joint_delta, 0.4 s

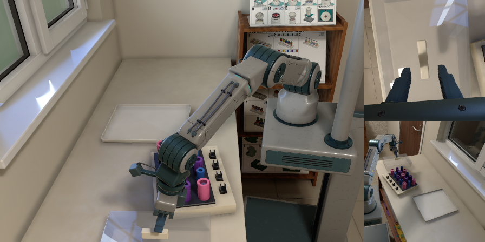R joints -70 58 -11 54 -3 60 57, 399 629 139, 25 4 -97, 17 -99 0, 40. Torso joints 505. Base. Camera 152 1232 841, 24 -81 -53, -97 -25 -5

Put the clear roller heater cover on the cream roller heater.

R510526504487501481492500 B500500500
